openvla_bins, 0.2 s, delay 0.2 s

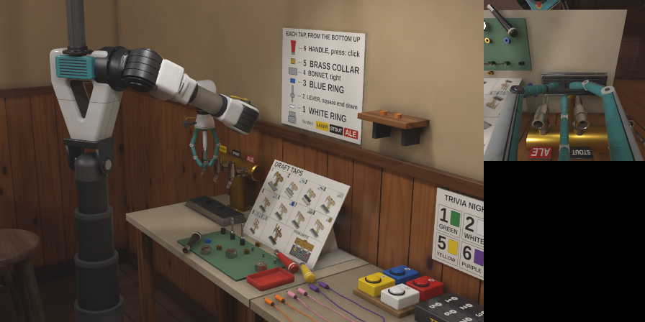R -142 14 2547, 1 97 25, -5 -25 97, 26, tips 0 -19 199, 17 10 200, -17 10 199. Base. Camera 882, 0 -97 -25

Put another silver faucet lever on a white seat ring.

142 152 101 128 128 128 38 128 128 128 128 128 128 128 128 128 128 128 128
